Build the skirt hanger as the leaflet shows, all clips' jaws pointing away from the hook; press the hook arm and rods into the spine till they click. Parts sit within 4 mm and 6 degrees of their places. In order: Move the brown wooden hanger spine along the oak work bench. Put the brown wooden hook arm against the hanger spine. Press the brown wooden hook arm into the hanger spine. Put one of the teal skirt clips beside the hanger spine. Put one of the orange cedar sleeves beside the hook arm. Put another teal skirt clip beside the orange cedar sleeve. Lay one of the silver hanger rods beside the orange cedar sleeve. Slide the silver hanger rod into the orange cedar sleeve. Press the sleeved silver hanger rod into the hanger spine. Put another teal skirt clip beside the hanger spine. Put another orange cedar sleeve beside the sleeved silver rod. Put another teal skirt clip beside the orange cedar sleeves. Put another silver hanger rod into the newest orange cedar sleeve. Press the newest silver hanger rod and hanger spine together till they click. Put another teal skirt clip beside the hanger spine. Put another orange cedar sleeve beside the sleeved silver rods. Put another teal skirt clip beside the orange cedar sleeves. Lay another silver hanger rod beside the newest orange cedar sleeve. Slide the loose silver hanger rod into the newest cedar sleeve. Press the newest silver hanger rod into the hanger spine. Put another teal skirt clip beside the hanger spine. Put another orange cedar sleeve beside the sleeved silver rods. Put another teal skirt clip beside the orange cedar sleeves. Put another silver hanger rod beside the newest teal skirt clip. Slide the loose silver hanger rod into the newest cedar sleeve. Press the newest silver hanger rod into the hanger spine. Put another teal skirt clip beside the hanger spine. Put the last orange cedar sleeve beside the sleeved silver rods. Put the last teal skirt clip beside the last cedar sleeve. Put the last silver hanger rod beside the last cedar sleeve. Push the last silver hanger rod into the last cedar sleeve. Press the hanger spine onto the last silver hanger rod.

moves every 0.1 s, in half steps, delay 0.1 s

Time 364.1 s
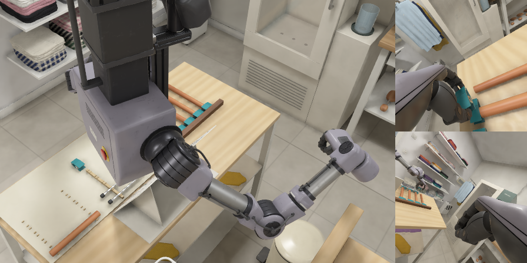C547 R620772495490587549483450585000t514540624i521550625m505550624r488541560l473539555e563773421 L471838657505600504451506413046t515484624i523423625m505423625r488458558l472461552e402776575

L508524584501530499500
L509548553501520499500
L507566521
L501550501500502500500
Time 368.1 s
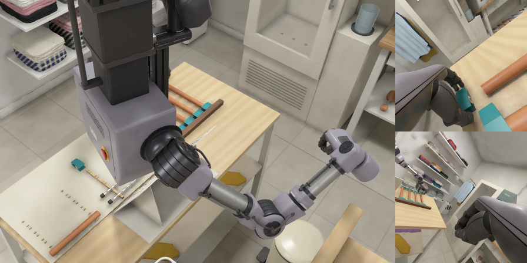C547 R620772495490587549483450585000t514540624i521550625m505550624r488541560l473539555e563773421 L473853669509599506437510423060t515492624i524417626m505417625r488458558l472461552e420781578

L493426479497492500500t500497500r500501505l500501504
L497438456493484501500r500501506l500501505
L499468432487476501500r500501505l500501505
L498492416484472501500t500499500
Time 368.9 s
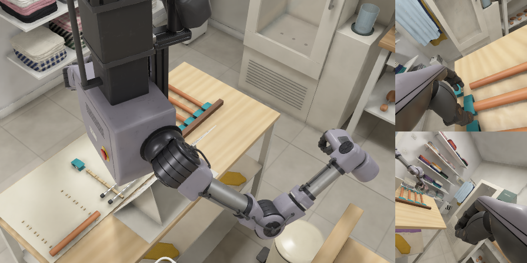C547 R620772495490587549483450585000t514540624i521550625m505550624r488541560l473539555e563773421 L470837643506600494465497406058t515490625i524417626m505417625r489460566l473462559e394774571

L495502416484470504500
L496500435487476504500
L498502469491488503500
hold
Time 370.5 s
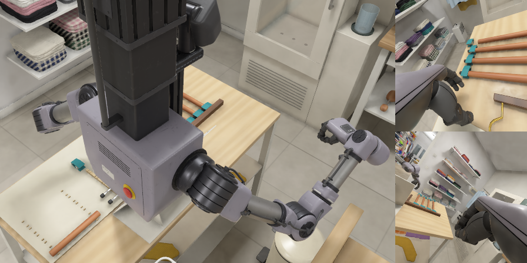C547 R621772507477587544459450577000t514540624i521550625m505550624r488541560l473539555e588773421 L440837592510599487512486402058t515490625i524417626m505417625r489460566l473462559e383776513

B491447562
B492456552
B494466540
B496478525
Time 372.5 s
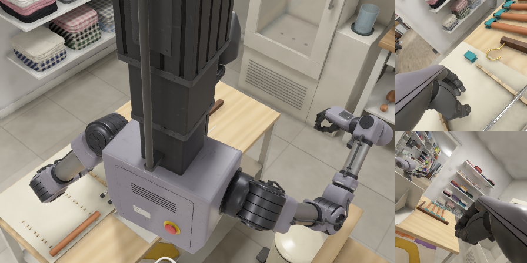C547 R621772517467587537443450565000t514540624i521550625m505550624r488541560l473539555e608773426 L437837532524595480564470429026t515475625i522433626m505433625r489460566l473462559e397787453

L530520445489480497500t500498499i500503499m500502499
L518516465491488498500t500493498i500504499m500504499r500500498l500500498
L505506488t500498500i500501500m500501500r500500501l500500501
Lt500498500i500502500m500502500r500500499l500500499
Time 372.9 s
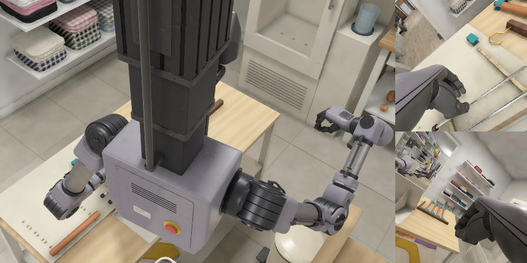C547 R621772517467587537442450565000t514540624i521550625m505550624r488541560l473539555e608773426 L443840520529593477573463442018t515470624i522437625m505436625r489460565l473462559e408794445

L500500502500500500500t500496499i500502499m500502499r500500498l500499498
Lt500501500i500499500m500499500r500500501l500500501
Ll500500501
Lr500500502
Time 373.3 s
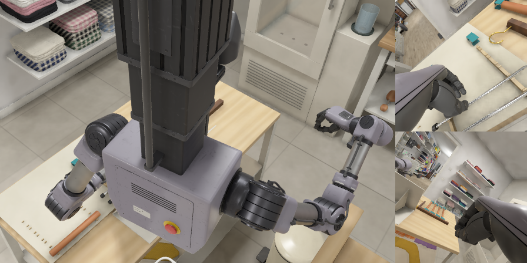C547 R621772517467587537443450565000t514540624i521550625m505550624r488541560l473539555e608773426 L443840520529593477573463442012t515466623i522439624m505439624r489460564l473462558e409794445

hold
hold
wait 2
L499500502
hold
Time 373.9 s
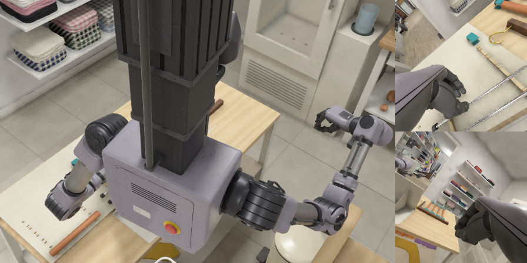C547 R621772517467587537443450565000t514540624i521550625m505550624r488541560l473539555e608773426 L443840521529593477573463442017t515469624i522437625m505437625r489460566l473462559e408794445

hold
hold
L507520494
L514540488
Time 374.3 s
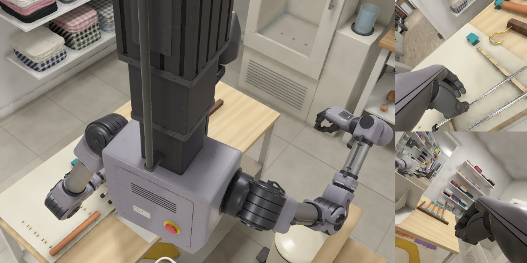C547 R620772517467587538443450565000t514540624i521550625m505550624r488541560l473539555e608773426 L443841521529593477573463442017t515469624i522437625m505437625r489460566l473462559e408794445

L517546486500500498500
L514542488
L506524492
hold
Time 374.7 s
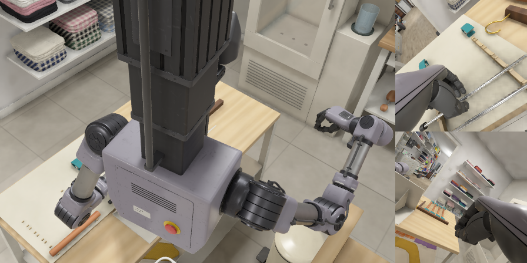C547 R621772517467587537443450565000t514540624i521550625m505550624r488541560l473539555e608773426 L446850518530592476572462442017t515469624i522437625m505437625r489460566l473462559e416798440

L500500500
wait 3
Lt500498500i500503500m500503500
Lt500496500i500504500m500504500
Li500505500m500504500
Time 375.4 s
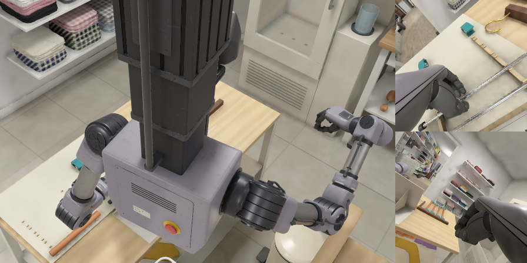C547 R621772517467587537443450565000t514540624i521550625m505550624r488541560l473539555e608773426 L446850518530593476572462442017t515469624i522437625m505437625r489460566l473462559e417798439

Lt500496500i500505500m500504500
Lt500497500i500505500m500504500
Lt500497500i500505500m500504500
Lt500497500i500501500m500505500
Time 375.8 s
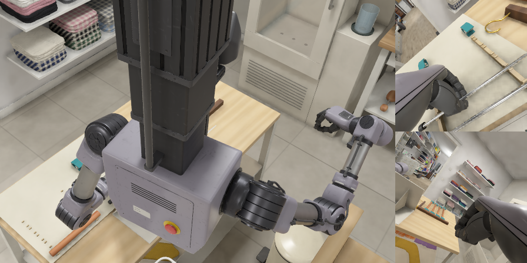C547 R621772517467587537443450565000t514540624i521550625m505550624r488541560l473539555e608773426 L446850518530593476572462442007t515465624i521443626m505442625r489460566l473462559e417798439

Lt500498499i500503499m500501499
Lt501490496i500506497m500504497r500500498l500500499
Lt502483493i499510496m500507495r500500497l500500497
L497484503t502482493i499511496m500509496
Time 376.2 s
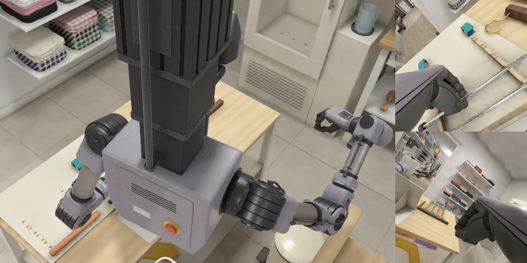C547 R621772517467587537443450565000t514540624i521550625m505550624r488541560l473539555e608773426 L446850518530593476572462442004t515463624i521444625m505444625r489460565l473462559e417798439

L488456511r500500497
L484442527502504501500r500500497l500500498
L489444548505514503500l500500498
L501462564507524502500m500507496r500500497l500500498
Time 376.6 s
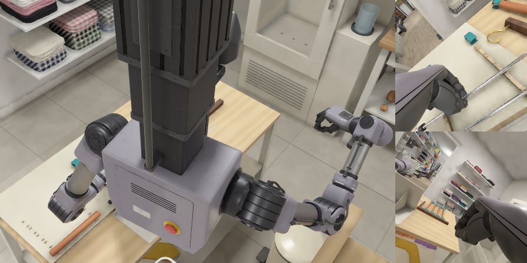C547 R620772517467587537443450565000t514540624i521550625m505550624r488541560l473539555e608773426 L444841522528593477571464440003t515462623i521445625m505445625r489460561l473462556e411796443

L510482574509532502500l500499498
L512496573511534503500
L514498573513532503500r500499497l500499498
L515498570511532503500
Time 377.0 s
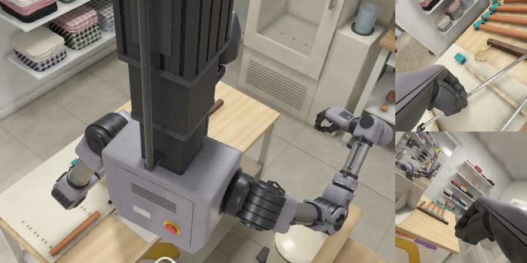C547 R621772517467587537443450565000t514540624i521550625m505550624r488541560l473539555e608773426 L445838538521595478556470423003t515462623i521445625m505445624r489460559l473461553e411795456

L514500573511534503500
L514500573513532503500r500499499l500499499
L514500573513532503500
L511500555509524502500
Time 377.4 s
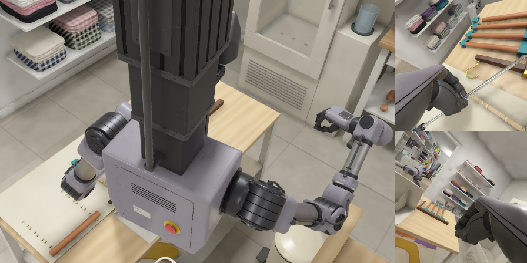C547 R620772517467587537443450565000t514540624i521550625m505550624r488541560l473539555e608773426 L448837554513597481535478409003t515462623i521445625m505445624r488458556l472461552e416797465

L507500527504512501500
hold
hold
hold
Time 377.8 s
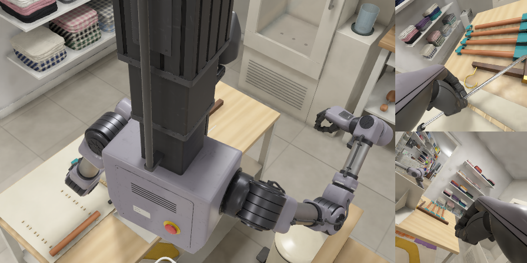C547 R621772517467587537443450565000t514540624i521550625m505550624r488541560l473539555e608773426 L449838560511598483527480406003t515462623i521445625m505445624r488458556l472460552e418797470

B500502499
B501508497
B503515494
B504523491
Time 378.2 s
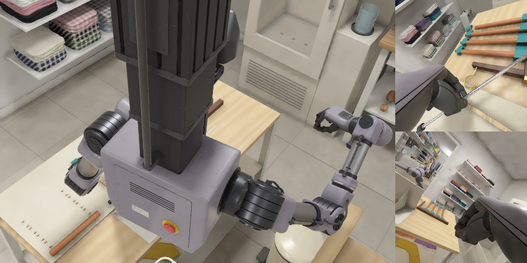C547 R620772518467587538443450565000t514540624i521550625m505550624r488541560l473539555e607773426 L449838561511598483527481406003t515462623i521445625m505445624r488458556l472460552e417797470

B505531489
B506538486
B508544483
B509550481
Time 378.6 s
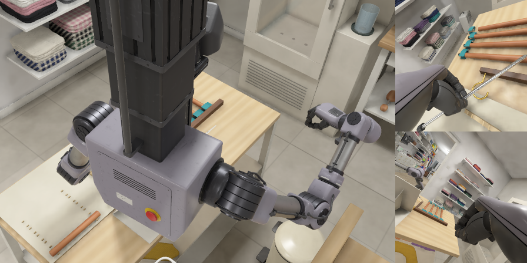C547 R610772523469587539446450568000t514540624i521550625m505550624r488541560l473539555e593773432 L441838574510598483522481404003t515462623i521445625m505445624r488458556l472460552e406797486

L497498503 B510554480
B510559478
B511562476
B512565475
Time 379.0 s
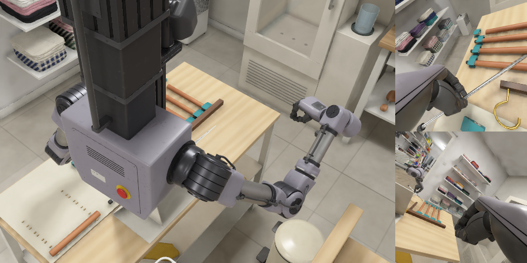C547 R599772530471587541450450571000t514540624i521550625m505550624r488541560l473539555e579773439 L433838591509598482517481403003t515462623i521445625m505445624r488458556l472460552e394797502

B512567474
B512568474
B513568474
B513567475
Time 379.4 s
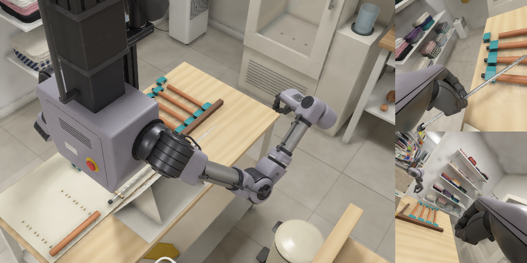C547 R584772541475587543456450575000t514540624i521550625m505550624r488541560l473539555e557773452 L424838615508598481509481402003t515462623i521445625m505445624r488458556l472460552e378797529

B512565475
B511563475
B510558478
B510556479
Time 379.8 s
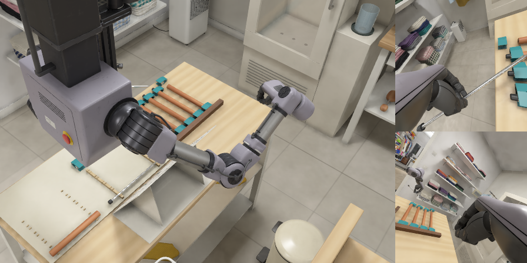C547 R571772552478587545462450578000t514540624i521550625m505550624r488541560l473539555e537773466 L417838639506598481501481402003t515462623i521445625m505445624r488458556l472460552e365797556

B509550481
B508545483
B506538486
B505531488
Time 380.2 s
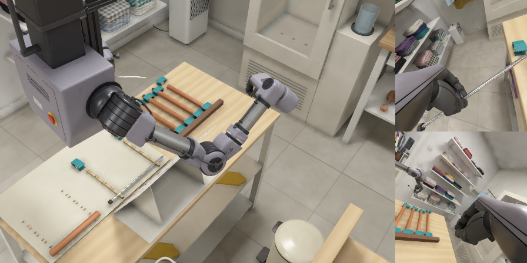C547 R561772563481587546467450580000t514540624i521550625m505550624r488541560l473539555e520773480 L412838658505598480495481402003t515462623i521445625m505445624r488458556l472460552e354797582

B504523491
B503515494
B501508497
hold
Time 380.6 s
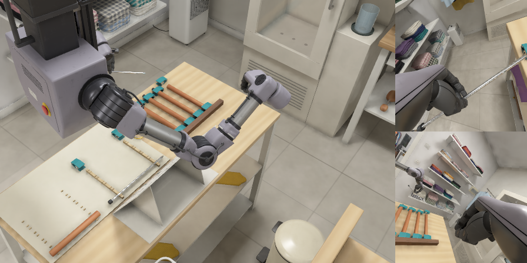C547 R558772566482587547468450581000t514540624i521550625m505550624r488541560l473539555e516773483 L411837664505598480493481402003t515462623i521445625m505445624r488458556l472460552e352797589

hold
Li499511495m500506497r500499500l500499499
hold
hold
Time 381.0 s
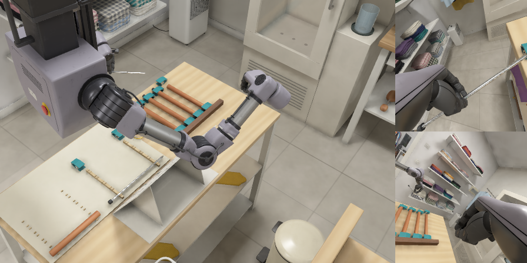C547 R558772565482587546468450581000t514540624i521550625m505550624r488541560l473539555e515773484 L411838664505598480493481402003t515463623i521445625m505445624r488458556l472460551e351797589

hold
L503500505500502500500
L515500526504514499500
L531498549509526499500
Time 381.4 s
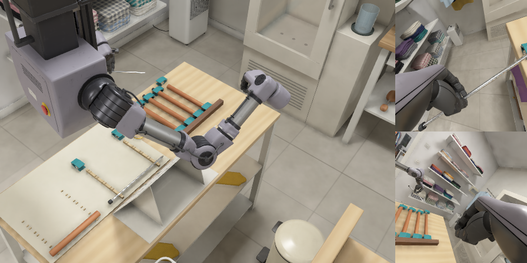C547 R558772565482587546468450581000t514540624i521550625m505550624r488541560l473539555e515773484 L412838666504598481489482402003t515462623i521445625m505445624r488457556l472459551e353796591

L538498561511532498500
L538498561511532498500
L537500562511532498500
L537500562512532497500
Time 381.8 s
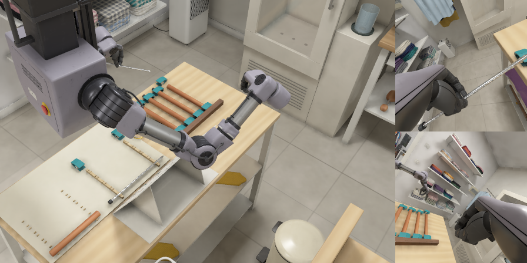C547 R558772566482587546468450581000t514540624i521550625m505550624r488541560l473539555e515773484 L420838678502599487468488406003t515462623i521445625m505444624r488457556l472459551e359795597

L538498561512532497500
L537500559511532498500
L536512558511530498500
L533528550511528498500
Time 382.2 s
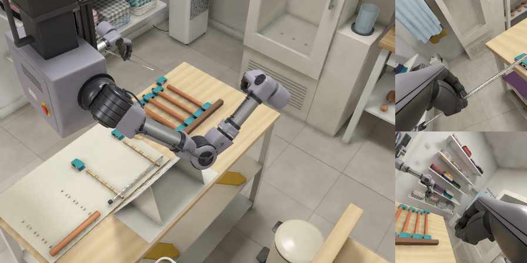C547 R558772566482587546468450581000t514540624i521550625m505550624r488541560l473539555e515773484 L428838692501600494446496416003t515462623i521445625m505444624r488457556l472459551e368792605

L523550528506518498500
L512564507
L508556494
L507538493
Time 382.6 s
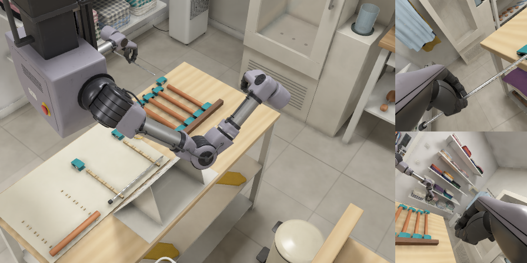C547 R558772566482587546468450581000t514540624i521550625m505550624r488541560l473539555e515773484 L432849698502600497437499422003t515462623i521445625m505444624r488457556l472459551e378790609

L505518497t504483494i499510496
hold
hold
hold
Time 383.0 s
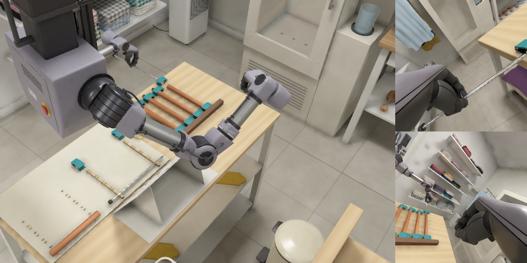C547 R558772566482587546468450581000t514540624i521550625m505550624r488541560l473539555e515773484 L433853697502600498437499422003t516462624i521445625m505445624r488457556l472459551e380790609

hold
hold
L502500499504502502500
L505500497
L504500495503502501500
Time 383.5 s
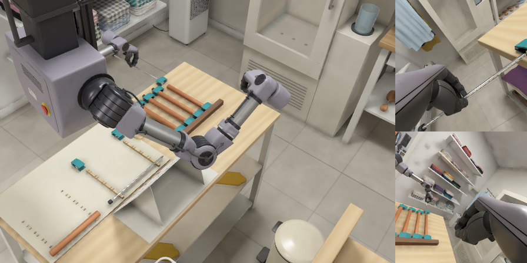C547 R558772566482587547468450581000t514540624i521550625m505550624r488541560l473539555e515773484 L433853697501600499437500422003t516462624i521445625m505445624r488457556l472459551e380790608

hold
L498500501
hold
hold
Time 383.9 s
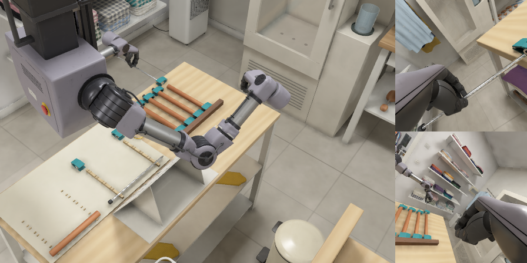C547 R558772566482587546468450581000t514540624i521550625m505550624r488541560l473539555e515773484 L433853696501600500436501423003t516462624i521445625m505445624r488457556l472459551e380791607

hold
Lt502483494i499511496
hold
L502500499
L505500497
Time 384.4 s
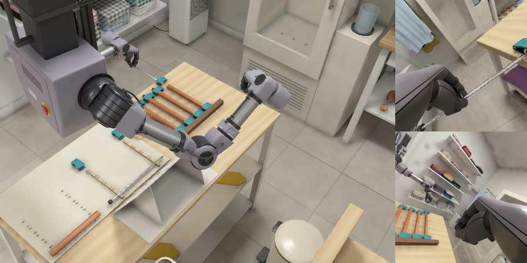C547 R558772566482587546468450581000t514540624i521550625m505550624r488541560l473539555e515773484 L433853696501600500436501423003t515462624i521445625m505444624r488457556l472459551e380791608

L510500493
L513500491
L517498489
L519498485
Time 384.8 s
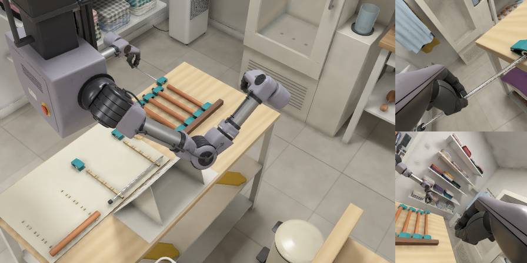C547 R558772566482587546468450581000t514540624i521550625m505550624r488541560l473539555e515773484 L436853695501600500436501423003t515462624i521445625m505444624r488457556l472459551e382792606

L515500487
L507500493
L502500499
hold
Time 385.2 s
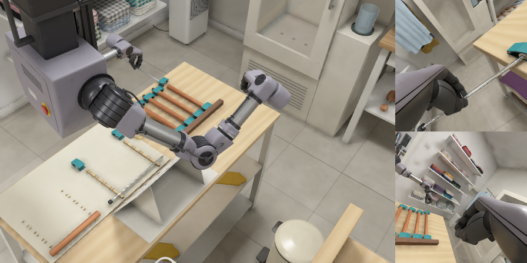C547 R558772566482587546468450581000t514540624i521550625m505550624r488541560l473539555e515773484 L438853693501600500436501423003t515462624i521445625m505444624r488457556l472459551e383792605

hold
hold
hold
L493500504
L488500511
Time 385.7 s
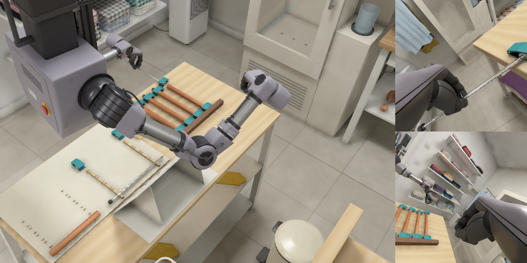C547 R558772566482587546468450581000t514540624i521550625m505550624r488541560l473539555e515773484 L438853693501600500436501423003t515462624i521445625m505444624r488457556l472459551e383792605

L486500512
L489498509
L494498506
hold
